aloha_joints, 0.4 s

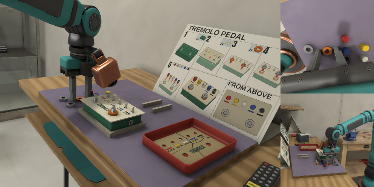R joints -30 2 106 0 72 111, 584 299 32, 0 0 -100, 99 15 0, 37. Camera 354 -377 312, 52 78 -34, 85 -52 11
[-0.520, 0.031, 1.850, -0.002, 1.259, 1.943, 0.33]

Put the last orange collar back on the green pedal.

[-0.521, 0.033, 1.853, -0.002, 1.256, 1.936, 0.00]
